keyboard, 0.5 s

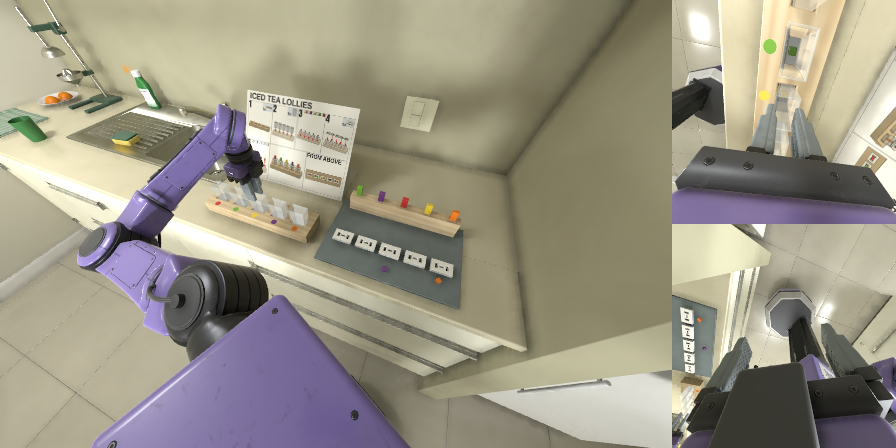R 361 248 -54, 0 100 0, 15 0 -99, 94. L -247 460 509, 1 100 0, 37 0 93, 22. Head 46 50. Camera 567, 0 77 64, 100 0 0

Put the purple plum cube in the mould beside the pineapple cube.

L> d55 r20 s30 q4
